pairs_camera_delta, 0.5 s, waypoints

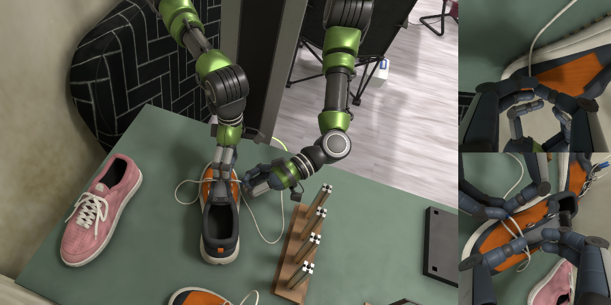R -9 66 783, -10 98 19, -25 16 -95, 20, tips 0 -20 129, 12 18 130, -12 18 130. L 37 84 819, -81 28 52, -35 48 -80, 0, tips 0 7 129, 12 -3 129, -12 -7 131. Base. Camera 790, 4 -56 -83

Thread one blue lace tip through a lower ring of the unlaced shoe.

R: position x=-1 y=-18 z=-7 grip=-1 thumb thumb_x=+0 thumb_y=+1 thumb_z=+0 index index_x=+0 index_y=+0 index_z=+0 middle middle_x=+0 middle_y=+0 middle_z=+0 | L: position x=+8 y=-6 z=-4 grip=+1 thumb thumb_x=+0 thumb_y=-4 thumb_z=-2 index index_x=+0 index_y=+1 index_z=+0 middle middle_x=+0 middle_y=+3 middle_z=-2 | base forward=+0 left=+0 turn_left=+0.0
